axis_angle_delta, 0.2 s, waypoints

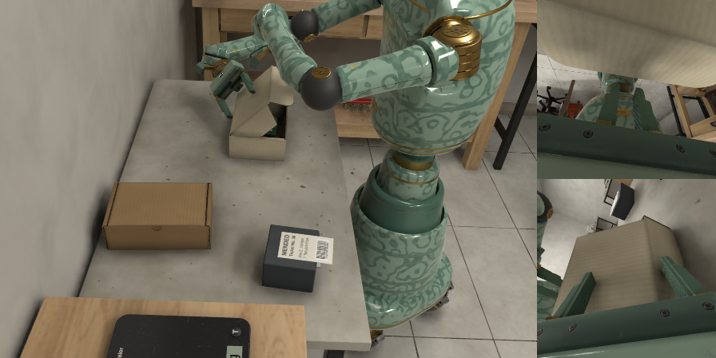R 541 -20 105, -35 91 -23, 62 4 -79, 93. L 374 23 186, -45 -9 -89, -3 -99 12, 20. Base. Camera 555 1323 911, -6 -78 -63, -100 5 5

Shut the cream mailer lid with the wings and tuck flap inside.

right position: -0.2 -0.1 -0.1; rotation: -0.45 -0.89 0.00 1.8
left position: 0.4 -0.1 -2.4; rotation: -0.21 -0.97 -0.13 2.3
base: 0.0 0.0 0.0
